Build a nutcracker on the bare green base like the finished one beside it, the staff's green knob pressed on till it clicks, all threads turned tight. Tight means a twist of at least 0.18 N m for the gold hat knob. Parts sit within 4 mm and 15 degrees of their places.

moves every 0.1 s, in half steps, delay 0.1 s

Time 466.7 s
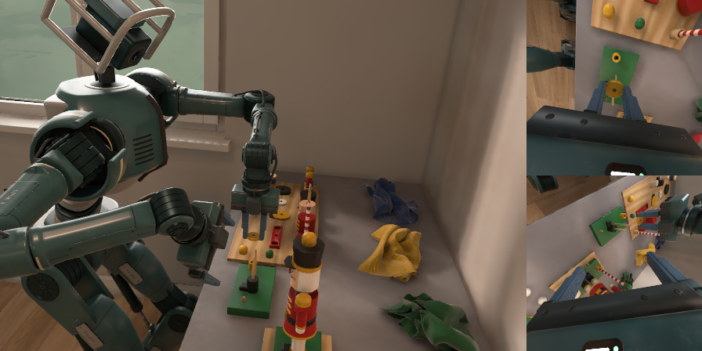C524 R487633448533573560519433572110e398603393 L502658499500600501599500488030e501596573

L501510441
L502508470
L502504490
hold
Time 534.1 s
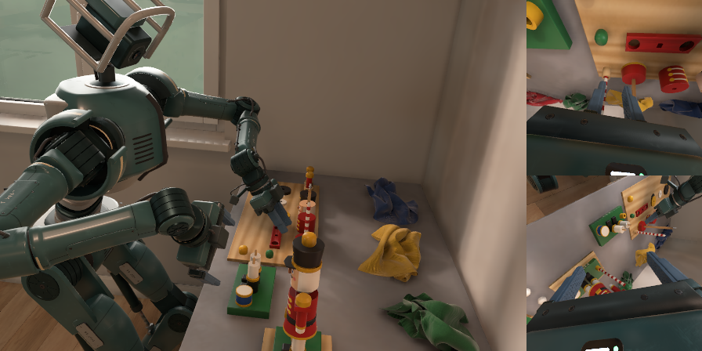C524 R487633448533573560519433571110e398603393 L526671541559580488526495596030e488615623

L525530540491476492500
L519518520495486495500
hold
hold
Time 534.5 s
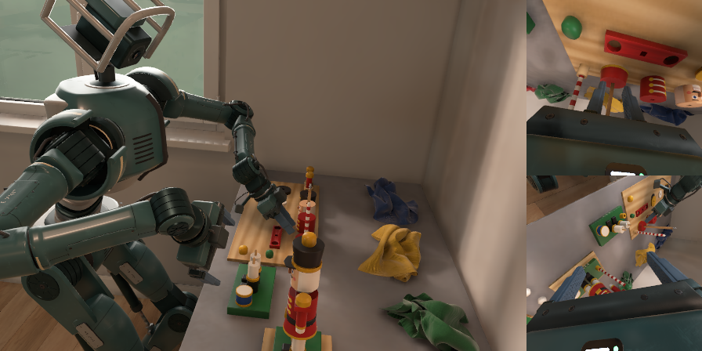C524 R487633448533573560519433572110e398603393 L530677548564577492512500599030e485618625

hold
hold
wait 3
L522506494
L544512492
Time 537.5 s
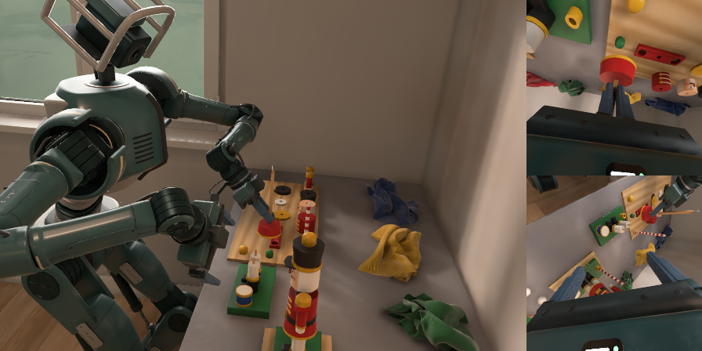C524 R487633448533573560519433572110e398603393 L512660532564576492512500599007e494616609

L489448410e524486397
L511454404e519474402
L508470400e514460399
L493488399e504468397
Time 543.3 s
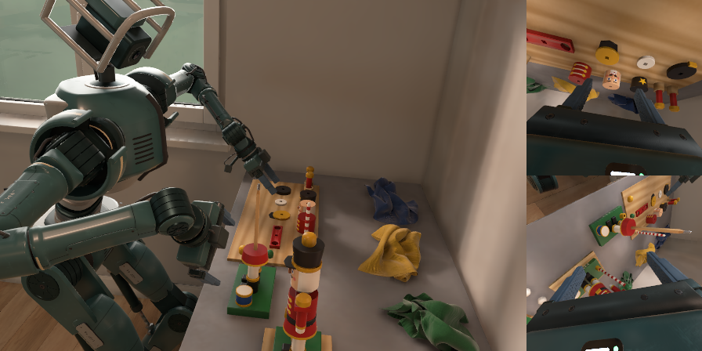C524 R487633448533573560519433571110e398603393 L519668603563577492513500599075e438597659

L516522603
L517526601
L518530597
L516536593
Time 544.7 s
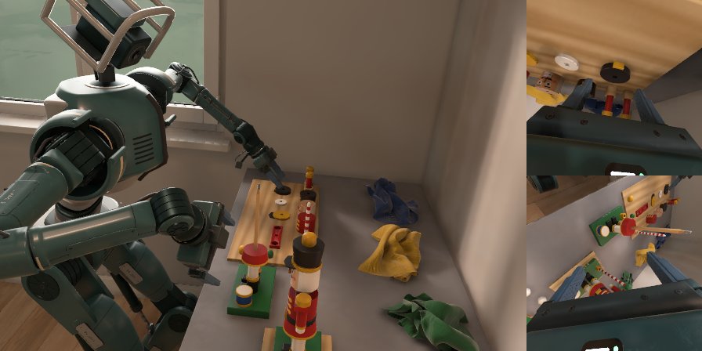C524 R487633448533573560519433572110e398603393 L525681636563577492512500599075e431597660

L511532494
L513538494500498500500
L511530498
L504518499
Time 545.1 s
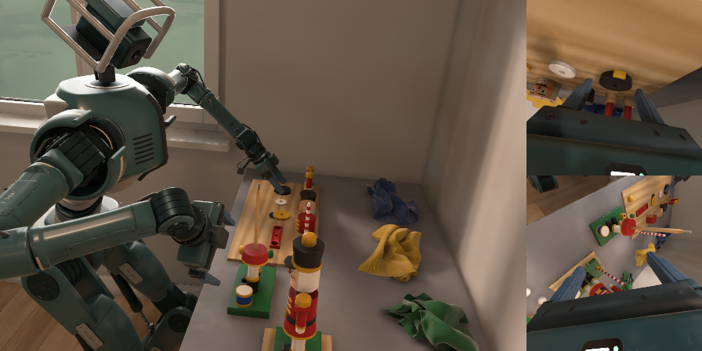C524 R487633448533573560519433572110e398603393 L527687635564577493512500599075e437598659

hold
hold
L500498500502500498473
hold
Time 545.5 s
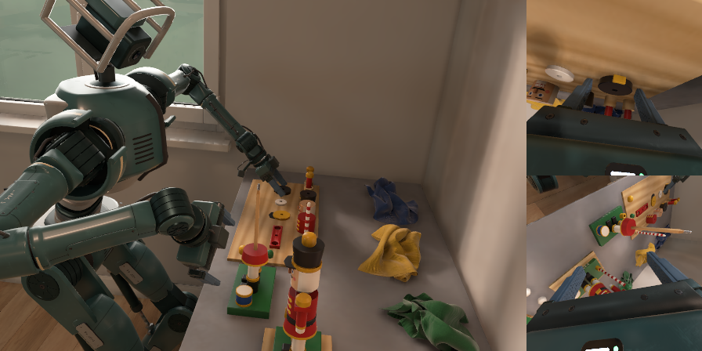C524 R487633448533573560519433572110e398603393 L528688635564577493512500599075e438598659

L500500500500500500500
hold
hold
hold
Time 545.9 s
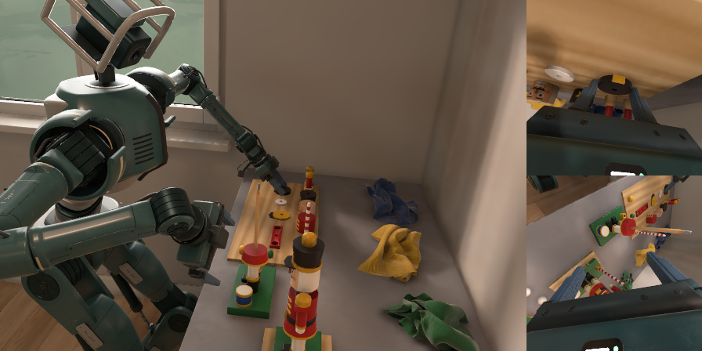C524 R487633448533573560519433572110e398603393 L528688635564577493512499599056e438598659

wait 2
L498476487
L495452473
L490436447
L486432426
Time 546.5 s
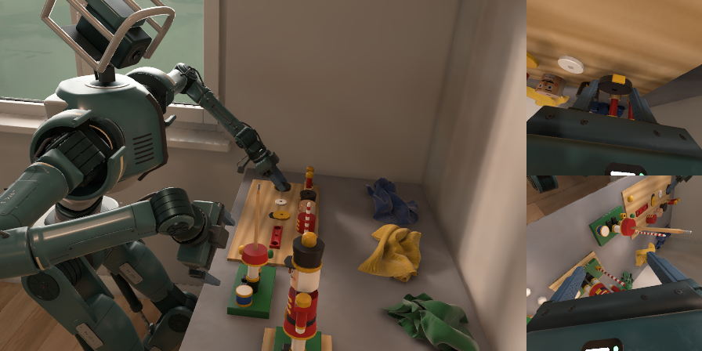C524 R487633448533573560519433572110e398603393 L527681631564577493511499599056e435598659

L486432414
L484436413
L485438411
L485438409
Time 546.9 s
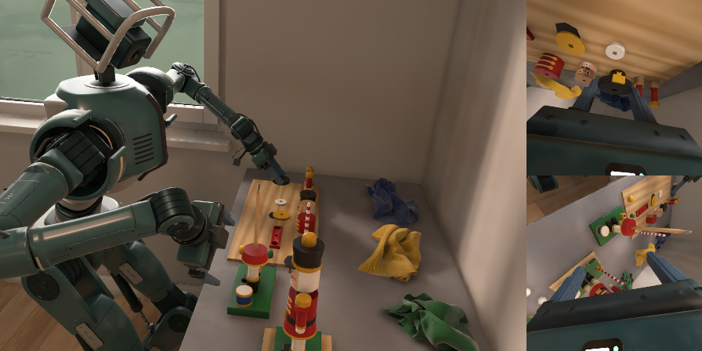C524 R487633448533573560519433572110e398603393 L523665611564577493511499599056e435597660

L486440407
L486442407
L484442407
L484442407e582484475
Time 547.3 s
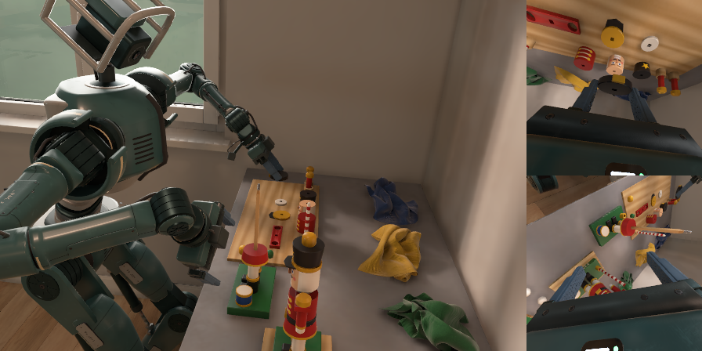C524 R487633448533573560519433572110e398603393 L521654593564576493511499599056e442596658

L484442405e588474466
L484444405
L484446407
L484446407
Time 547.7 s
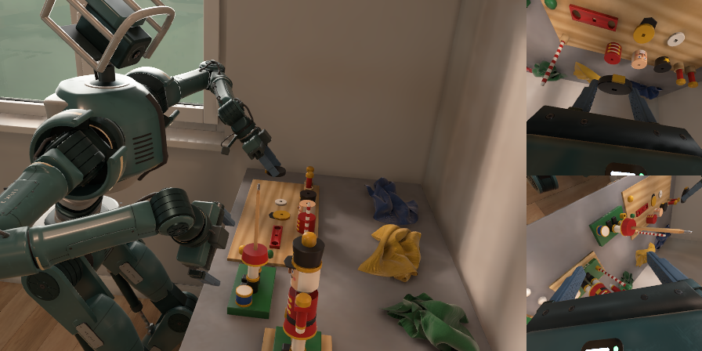C524 R487633448533573560519433572110e398603393 L517640571564576493511499599056e466590648

L484446405500502500500e593458422
L484444403e585448409
L484446405
L484448405
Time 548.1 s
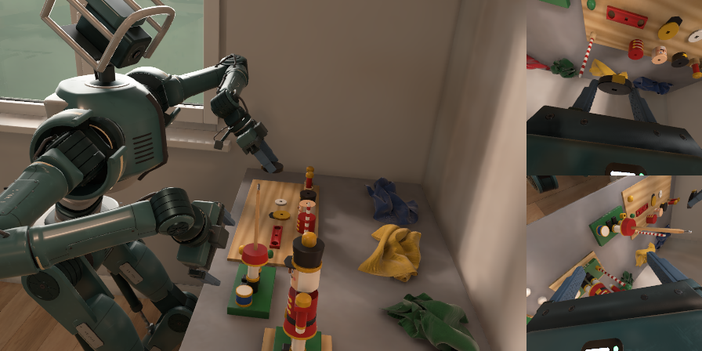C524 R487633448533573560519433572110e398603393 L514629551564576493512499599056e485580629

L484448403
L483450401
L483454401e531456392
L483456401e521458392
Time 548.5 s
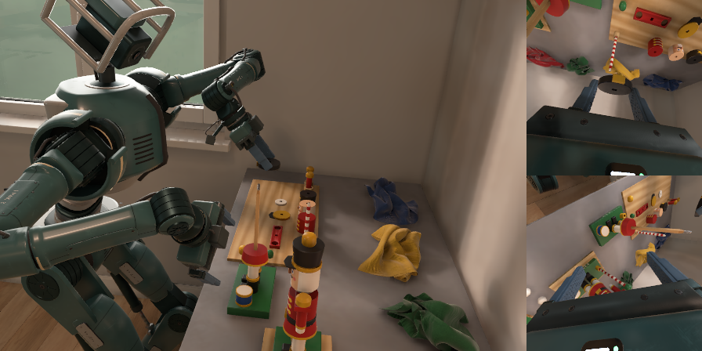C524 R487633448533573560519433572110e398603393 L511619533564576493512499599056e493574612

L483458399e513464392
L481464398e505472393
L482472397e498478394
L481482398e494486397
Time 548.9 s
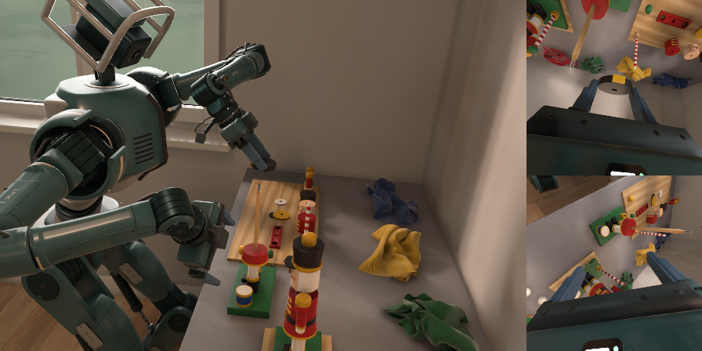C524 R487633448533573560519433572110e398603393 L507611511564576494512499599056e496566588

L486498416e492496417
L491512441e493504442
L496512471
hold
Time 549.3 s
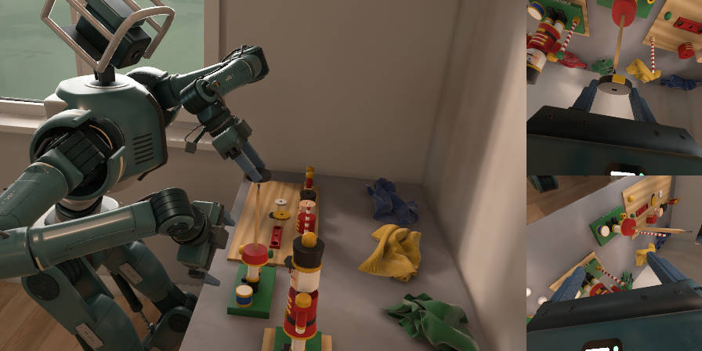C524 R487633448533573560519433572110e398603393 L504611495564576493512499599056e495564570

L500500500
hold
hold
L502506500500500498500
L504512499
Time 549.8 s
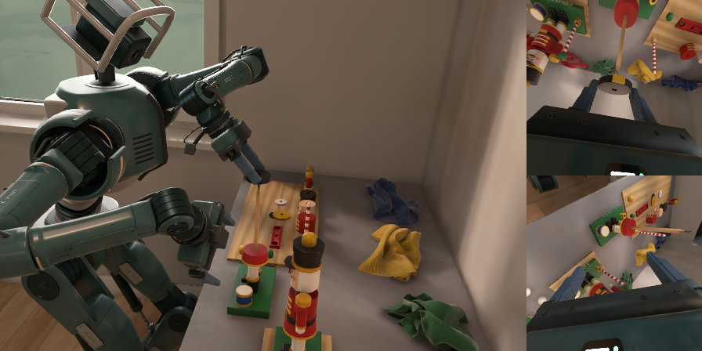C524 R487633448533573560519433572110e398603393 L504611495565576493512499599056e495565569

L504518499
L502520500
L500520502
L500518500
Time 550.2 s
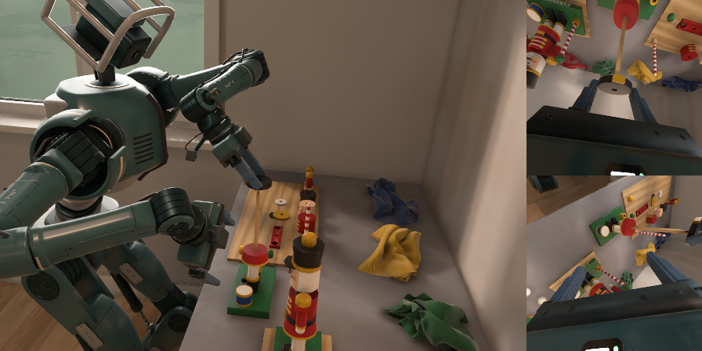C524 R487633448533573560519433572110e398603393 L505615495565576493512499599056e495566568

L500520500
L500526500
L500542500
L500560500
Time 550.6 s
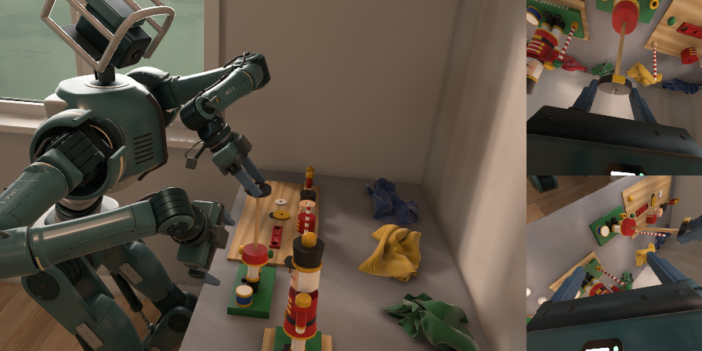C524 R487633448533573560519433572110e398603393 L505620495565576493512499599056e496569568

L498574500e507530487
L498582500
L498586500
L498588500500498500500
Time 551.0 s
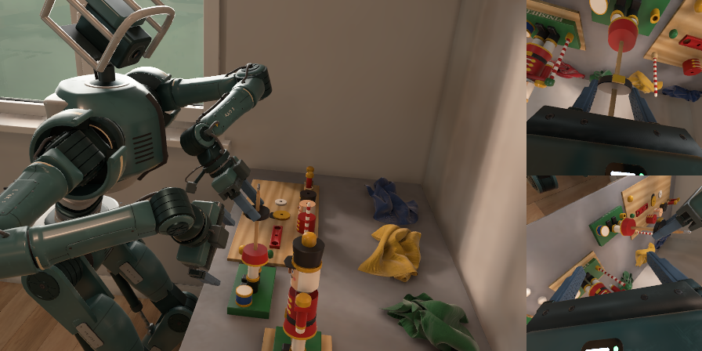C524 R487633448533573560519433572110e398603393 L505639495565576493512499599056e498578565

L498584500
L498580500e501536484
L500562500e499528485
L500542500
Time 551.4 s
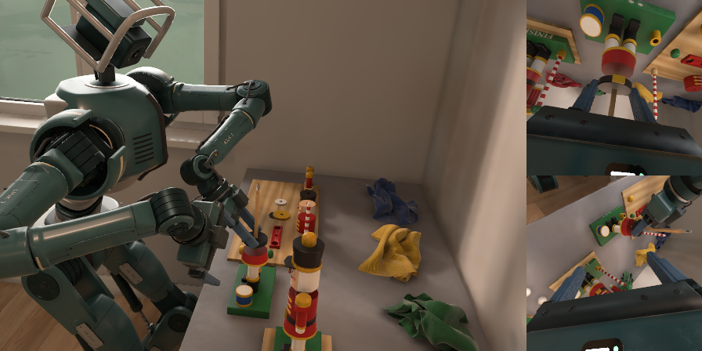C524 R487633448533573560519433572110e398603393 L504655495566575494511498599056e499587561

L500522500
L500508500
hold
hold
L500502500502500500512
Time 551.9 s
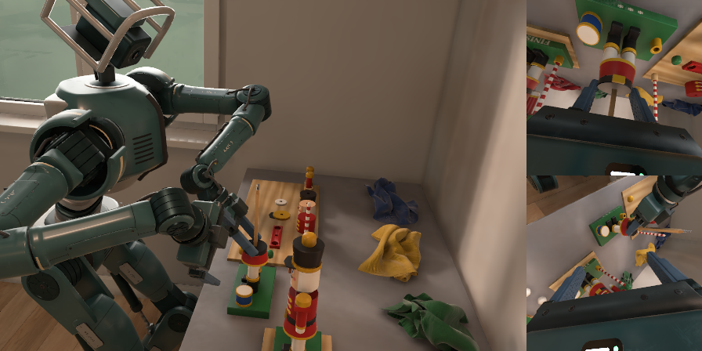C524 R487633448533573560519433572110e398603393 L504658495565575494511499599056e499588561

hold
hold
hold
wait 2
L476492506
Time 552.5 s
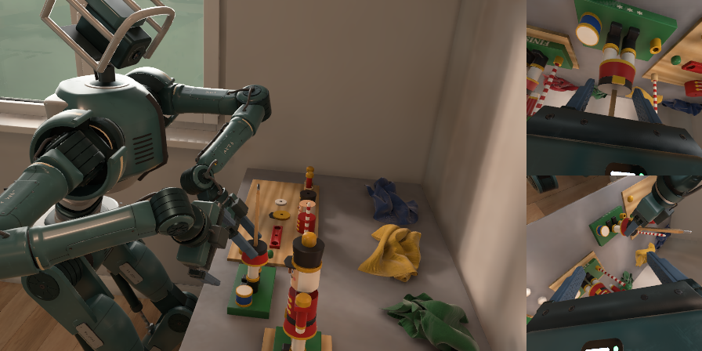C524 R487633448533573560519433572110e398603393 L504658495565576494511498599068e499589561

L451484513
L442478527
L449474541
L483472558e510474543
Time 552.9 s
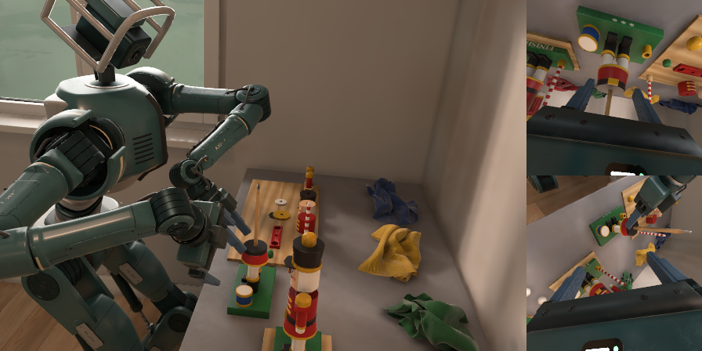C524 R487633448533573560519433571110e398603393 L495655499565575494511498599068e499587561

L519474569500500500505e514466574
L550480575e515470601
L569486575500500502500e507478609
L576492572e500480612
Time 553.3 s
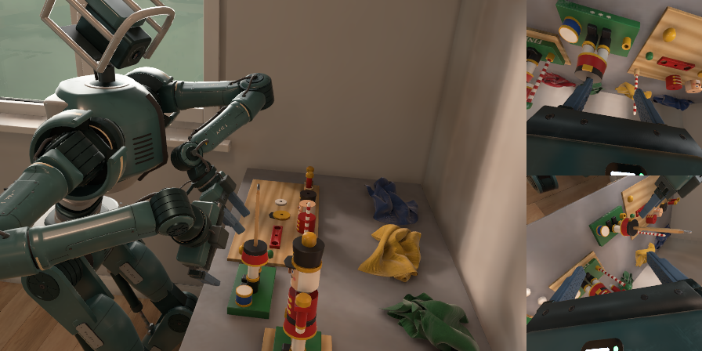C524 R487633448533573560519433571110e398603393 L500650513565576493512499599073e501581580

L574496572e492486604
L571502575e486492603
L568508579e480498602
L563516584e474506601
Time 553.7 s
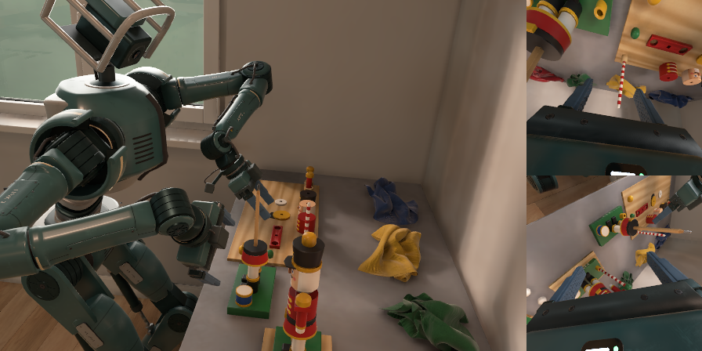C524 R487633448533573560519433571110e398603393 L514649527565576493512499599073e499579597

L557522585e469510594
L550530585e465516583
L547538585e465518577
L543544584e464524570
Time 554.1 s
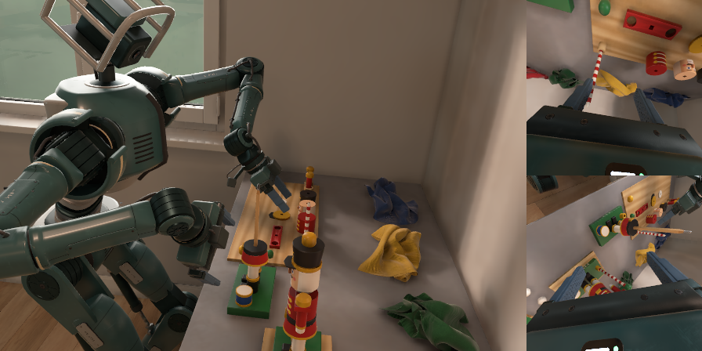C524 R487633448533573560519433571110e398603393 L526654545564576493512499599073e493581617

L541548583
L538554579e459548565
L537556572e463546552
L530552557e475532532
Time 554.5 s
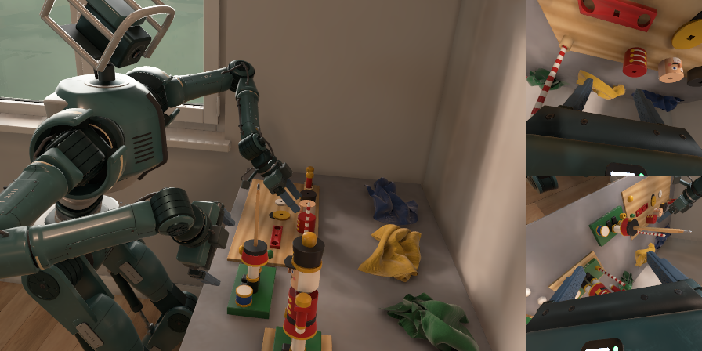C524 R487633448533573560519433571110e398603393 L535664562564576493512499599073e484588631

L523540537498500500500e487518516
L511524516
L503508505
hold
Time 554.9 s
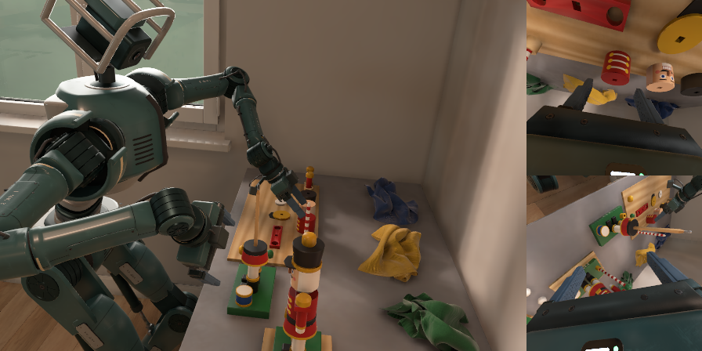C524 R487633448533573560519433572110e398604393 L539673571564576493512500599073e481593636

hold
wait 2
L500498498
hold
L500500498
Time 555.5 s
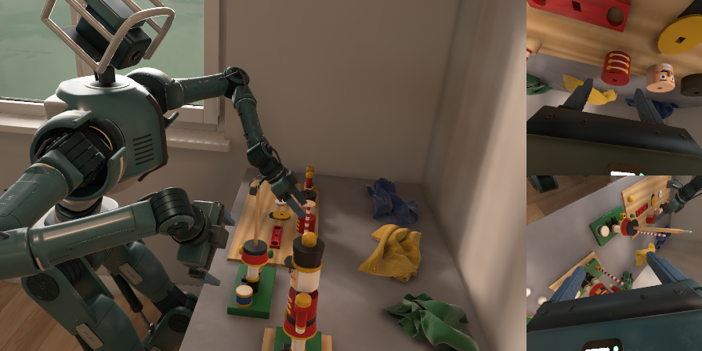C524 R487633448533573560519433572110e398604393 L539673571564576493512500599073e481593636

hold
hold
L508524500500500502500
L518548500
L521556498
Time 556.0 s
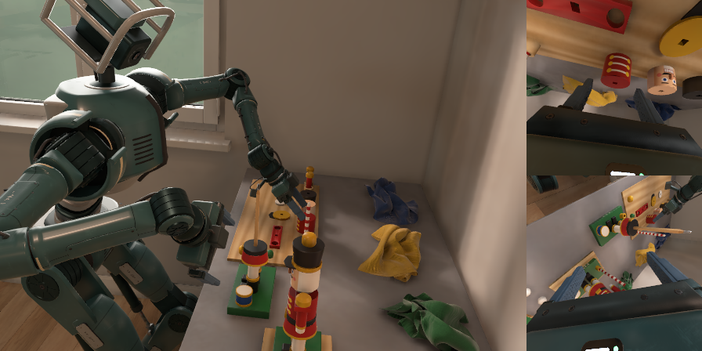C524 R487633448533573560519433572110e398603393 L540676571564577493512500599073e481594635

L517548497
L508528500
hold
L500500500
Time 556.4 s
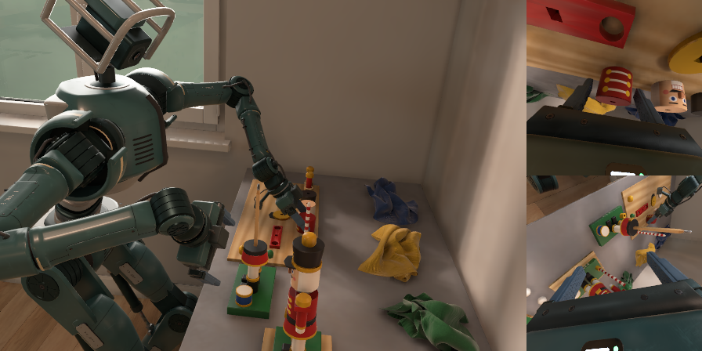C524 R487633448533573560519433572110e398604393 L543684570564577493512500599073e484600632

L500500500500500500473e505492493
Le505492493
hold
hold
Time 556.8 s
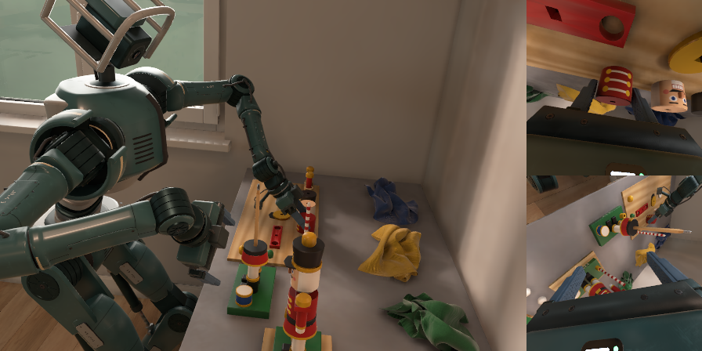C524 R487633448533573560519433572110e398603393 L544684570564577493512500599055e485599631

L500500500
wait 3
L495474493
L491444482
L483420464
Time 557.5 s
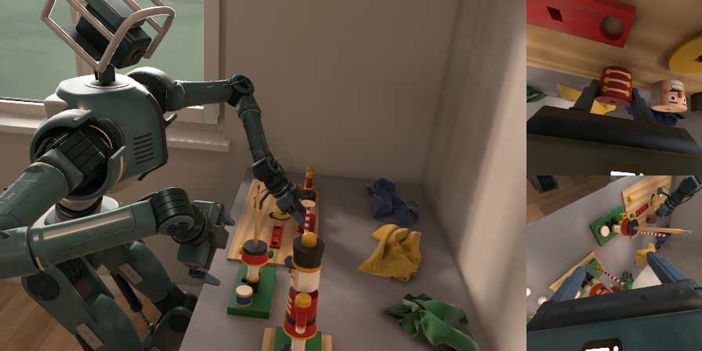C524 R487633448533573560519433572110e398603393 L543683570564577493512500599055e485598631

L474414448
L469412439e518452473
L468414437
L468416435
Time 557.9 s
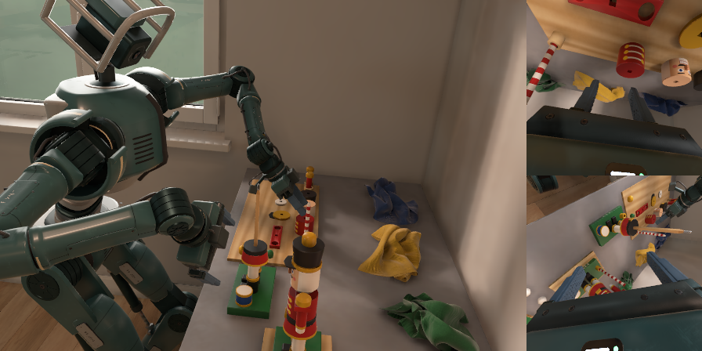C524 R487633448533573560519433572110e398603393 L538665560564577493512500599049e486589629

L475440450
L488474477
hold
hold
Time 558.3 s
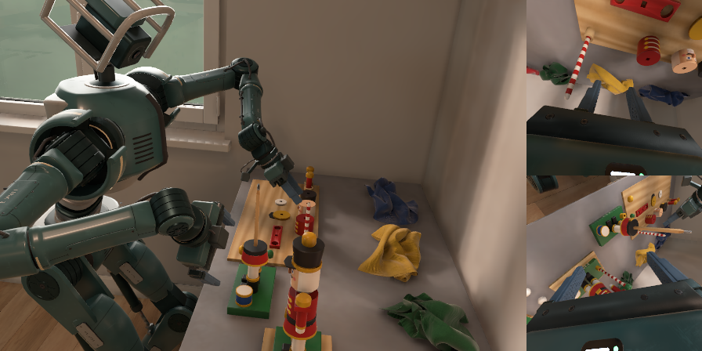C524 R487633448533573560519433572110e398603393 L533652550564577493512500599046e489583624

L506516511500500500527
L511534525
L512548543
L511554557
